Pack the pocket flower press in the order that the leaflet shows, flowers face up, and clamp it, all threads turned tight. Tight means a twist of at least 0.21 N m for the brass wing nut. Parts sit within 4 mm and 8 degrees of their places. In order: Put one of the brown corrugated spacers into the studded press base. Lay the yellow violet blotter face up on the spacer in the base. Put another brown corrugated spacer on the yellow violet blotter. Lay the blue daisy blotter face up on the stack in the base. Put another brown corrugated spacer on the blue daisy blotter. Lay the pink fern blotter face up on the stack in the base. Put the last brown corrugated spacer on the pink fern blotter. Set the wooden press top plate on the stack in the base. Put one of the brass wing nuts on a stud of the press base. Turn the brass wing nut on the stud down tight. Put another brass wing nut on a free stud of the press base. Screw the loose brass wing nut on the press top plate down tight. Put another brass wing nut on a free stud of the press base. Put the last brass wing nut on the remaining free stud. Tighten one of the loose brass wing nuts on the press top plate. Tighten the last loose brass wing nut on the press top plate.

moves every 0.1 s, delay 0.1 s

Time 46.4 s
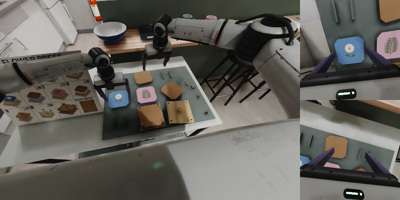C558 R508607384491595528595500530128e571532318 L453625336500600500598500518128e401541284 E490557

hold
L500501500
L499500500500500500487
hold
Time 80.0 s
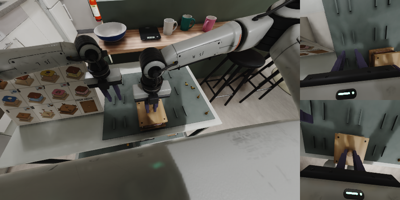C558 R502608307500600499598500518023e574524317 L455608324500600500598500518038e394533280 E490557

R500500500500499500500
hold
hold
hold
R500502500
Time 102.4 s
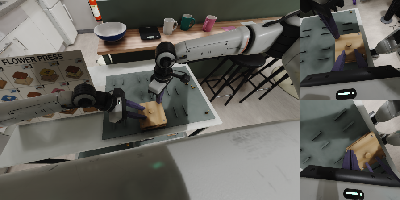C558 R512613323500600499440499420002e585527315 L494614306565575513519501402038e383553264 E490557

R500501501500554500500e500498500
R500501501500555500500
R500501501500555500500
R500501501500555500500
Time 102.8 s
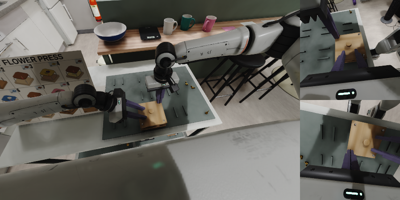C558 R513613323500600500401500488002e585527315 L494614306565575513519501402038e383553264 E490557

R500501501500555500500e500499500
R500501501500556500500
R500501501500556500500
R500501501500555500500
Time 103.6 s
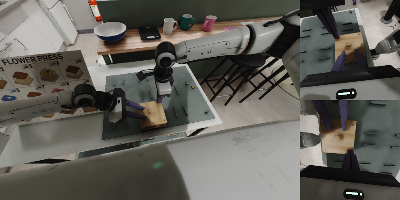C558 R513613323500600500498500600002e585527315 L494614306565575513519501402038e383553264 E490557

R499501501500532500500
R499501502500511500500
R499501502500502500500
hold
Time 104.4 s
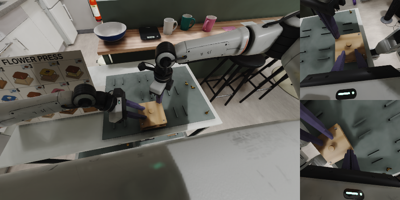C558 R513613323500600499553500585002e585528315 L494614306565575513519501402038e383553264 E490557

R499501502500538500500
R499501502500524500500
hold
hold
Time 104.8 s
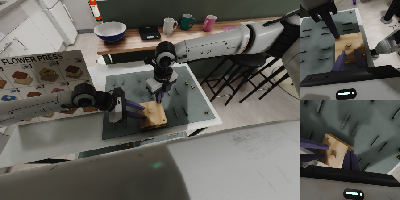C558 R513613323500600499584500554002e585527315 L494613306565575513519501402038e383553264 E490557

hold
R500501502500517500500
R500501502500534500500
R500501502500540500500
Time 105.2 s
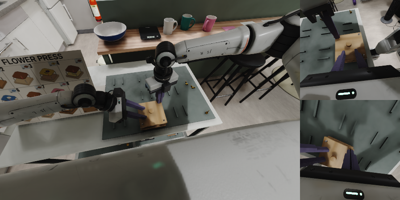C558 R513613323500600499592500539002e585527315 L494613306565575513519501402038e383553264 E490557

R500501502501538500500
R500501502501524500500
R500501502500509500500
hold
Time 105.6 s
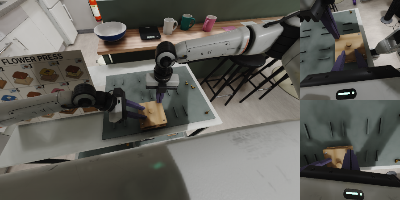C558 R513613323500600499600500496002e585528315 L494613306565575513519501402038e383553264 E490557

hold
R500501502500517500500
R500501502500534500500
R500501502500540500500e499498500
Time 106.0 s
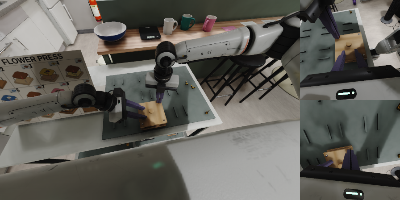C558 R513613323500600499597500477002e585528315 L494613306565575513519501402038e383553264 E490557

R500501502500538499500
R500501502500524499500
hold
hold
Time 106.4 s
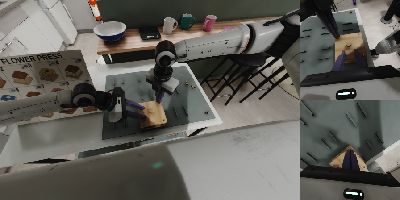C558 R512612323500600499579499438002e585527315 L494613306565575513519501402038e383553265 E490557

hold
R500501502501517500500
R500501502501534500500
R500501501500540500500
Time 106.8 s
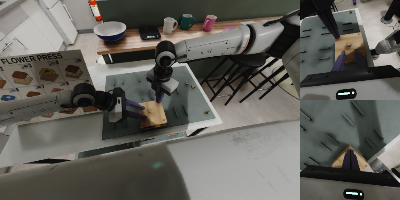C558 R512612323500600499566500425002e585527315 L494613306565575513519501402038e383553264 E490557

R500501501500538500500
R500501501500524500500
hold
hold
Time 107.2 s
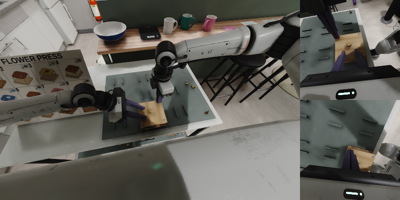C558 R512612323500600500528500404002e585528315 L494613306565575513519501402038e383553264 E490557

hold
R500501501500500500536
hold
hold
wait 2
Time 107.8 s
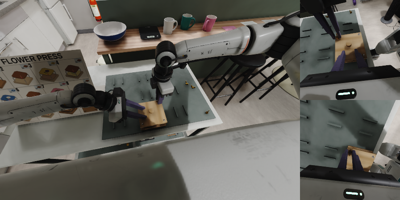C558 R512612323500600500528500404028e585528315 L494613306565575513519501402038e383553264 E490557

R500501501
R500501501500488500500
R500501501500466500500e499496500
R500500500500450500500
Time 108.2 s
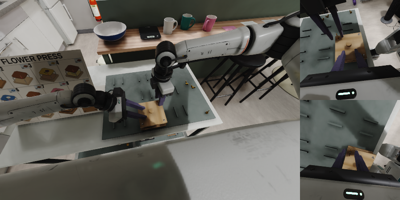C558 R512613323500600500535500406038e585528315 L494613306565575513519501402038e383553264 E490557

R500500501500445500500
R500501501499445500500
R500500501499445500500
R500500500500445500500e500496500
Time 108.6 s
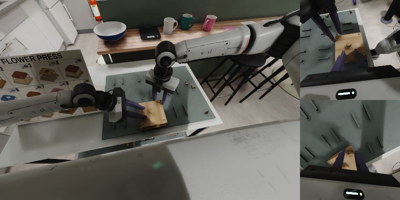C558 R513613323500600499591500459038e585527315 L494613306565575513519501402038e383553264 E490557

R500500500500445500500
R500500501500445500500
R500501501500445500500
R500501501500445500500
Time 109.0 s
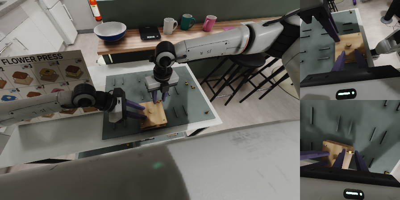C558 R513613323500600500592500540038e585527315 L494613306565575513519501402038e383553264 E490557

R500501501499445500500e501498500
R500500501499445500500
R500500501500445500500
R500501500500445500500
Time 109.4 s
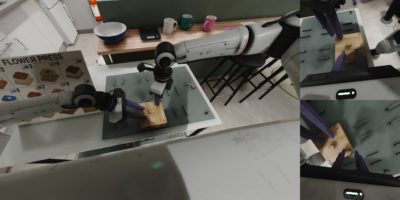C558 R512613323500600499532500595038e584527315 L494614306565575513519501402038e383553264 E490557

R500501501499445500500
R500500501499445500500e500498500
R500500501500445501500
R500501501500445501500
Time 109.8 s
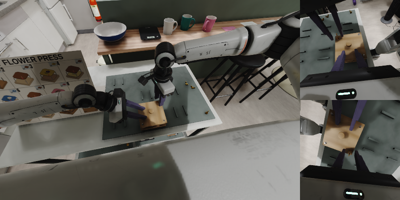C558 R513613323500600500451501587038e584528315 L494614306565575513519501402038e383553264 E490557

R500501501500445500500
R500501501500445499500
R500501500499445499500e497497501
R500500501499445500500
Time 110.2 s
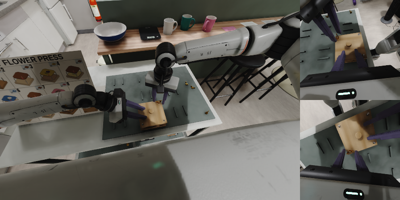C558 R513613323500600500402500522038e585528315 L494614306565575513519501402038e383553264 E490557

R500500501500445500500
R500501501500445500500
R500501501500445500500
R500501500500457500500
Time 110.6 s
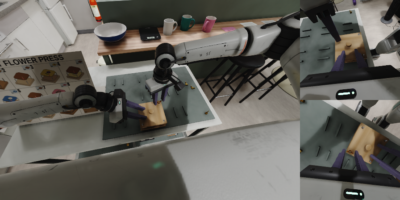C558 R512614323500600500418500442038e584528315 L494615306565575513519501402038e383554264 E490557

R500501500499479500500e502513500
Re504522499 Le502504502
Re504524498
R500500501500500500469e502523498
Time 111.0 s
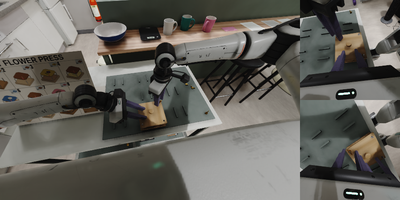C558 R512614323500600499447499415038e586533315 L494614306565575513519501402038e383553264 E490557

R500500501501492500500e503515498
R500501501500484500500
R500501501500480500500
R500501501500479500500
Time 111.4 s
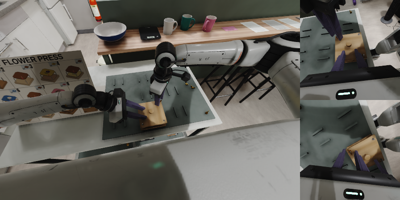C558 R513613323500600500457500409026e586539314 L494614306565575513519501402038e383553264 E490557

R499500499501480500500e497475502 Le502502502
R500500499501488500500e496467503 Le502502502
R500499499
hold
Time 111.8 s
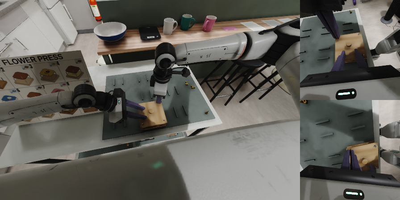C558 R512613323500600501483501401005e586531315 L494614306565575513519501402038e383553265 E490557

R500501500500500500495
hold
hold
hold
